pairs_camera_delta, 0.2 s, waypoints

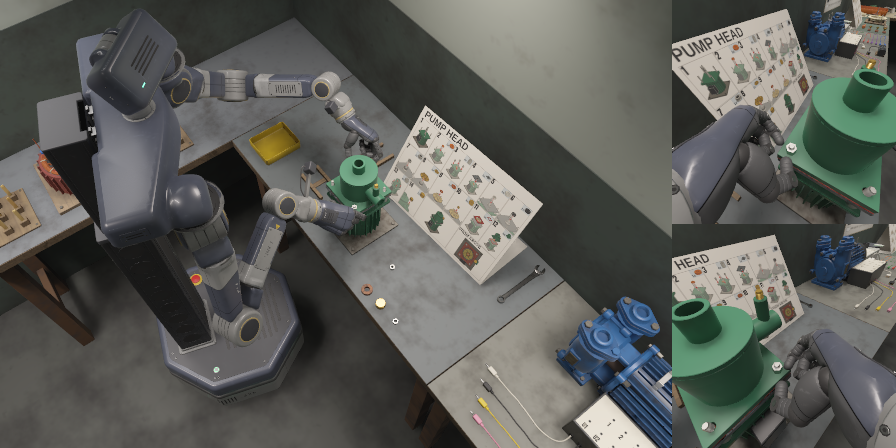R 37 -34 1533, 30 -6 95, 89 36 -26, 8, tips 17 30 106, 18 64 108, 6 43 74, -10 40 66, -21 39 60. L 73 -164 1612, -5 93 36, -99 -9 9, 8, tips 17 -31 106, 18 -64 107, 6 -44 75, -10 -40 66, -22 -39 59. Base. Camera 1466, -3 -52 -86

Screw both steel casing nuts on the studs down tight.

R: position x=+9 y=+2 z=+0 rotation rx=+1.1 ry=-1.5 rz=-2.9 grip=+3 thumb thumb_x=+0 thumb_y=-1 thumb_z=+0 index index_x=-1 index_y=+3 index_z=+1 middle middle_x=+0 middle_y=+0 middle_z=+0 ring ring_x=+0 ring_y=+0 ring_z=+0 little little_x=+0 little_y=+0 little_z=+0 | L: position x=+0 y=+3 z=-1 rotation rx=+0.5 ry=-3.7 rz=-6.4 grip=+3 thumb thumb_x=+0 thumb_y=+2 thumb_z=+0 index index_x=-1 index_y=-1 index_z=+0 middle middle_x=+0 middle_y=+0 middle_z=+0 ring ring_x=+0 ring_y=+0 ring_z=+0 little little_x=+0 little_y=+0 little_z=+0 | base forward=+0 left=+0 turn_left=+0.0
